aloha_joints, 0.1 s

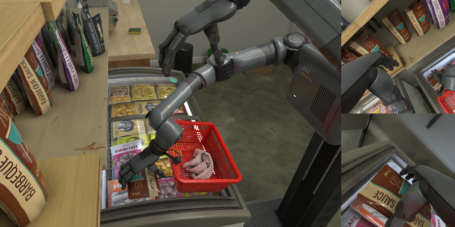R joints 76 22 -77 48 -122 48 -134, 716 19 889, 2 0 -100, 99 11 2, 96, tips 17 -27 115, 31 119 115, 6 120 117, -19 121 112. L joints 110 62 -61 91 87 -97 54, 592 131 1400, 0 0 -100, -100 0 0, 96, tips 17 13 122, 29 -106 123, 6 -107 125, -18 -107 121. Torso joints 686. Camera 731 603 1637, -15 -78 -61, -98 19 1
[1.921, 1.087, -1.057, 1.594, 1.527, -1.694, 0.938, 1.00, 0.017, 0.013, 0.122, 0.029, -0.106, 0.123, 0.006, -0.107, 0.125, -0.018, -0.107, 0.121, 1.328, 0.391, -1.347, 0.830, -2.131, 0.841, -2.334, 1.00, 0.017, -0.027, 0.115, 0.031, 0.119, 0.115, 0.006, 0.120, 0.117, -0.019, 0.121, 0.112, 0.686]

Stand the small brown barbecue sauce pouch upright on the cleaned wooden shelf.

[1.921, 1.086, -1.058, 1.592, 1.527, -1.693, 0.938, 1.00, 0.017, 0.013, 0.122, 0.029, -0.106, 0.123, 0.006, -0.107, 0.125, -0.018, -0.107, 0.121, 1.322, 0.380, -1.349, 0.813, -2.133, 0.831, -2.338, 1.00, 0.017, -0.027, 0.115, 0.030, 0.119, 0.115, 0.006, 0.120, 0.117, -0.019, 0.121, 0.112, 0.686]
